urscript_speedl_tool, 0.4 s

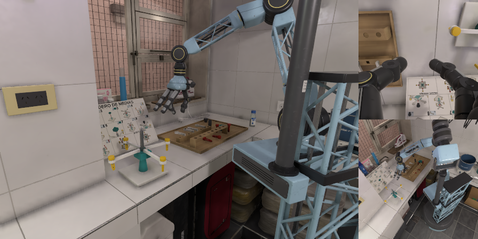R -3 245 1061, -3 100 -2, -73 -3 -68, 39, tips 0 -32 176, 30 125 157, 0 30 179, -30 124 157. Base. Camera 503, 0 27 96, 100 -1 0

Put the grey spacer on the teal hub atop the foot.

speedl(in_tool([-0.070, -0.273, 0.052, -0.02, 0.00, 0.02]), a=5)
rq_move(190)
set_thumb([0.000, 0.000, 0.000])
set_index([0.000, 0.000, 0.000])
set_middle([0.000, 0.000, 0.000])
set_ring([0.000, 0.000, 0.000])
set_base([0.000, 0.000, 0.000])
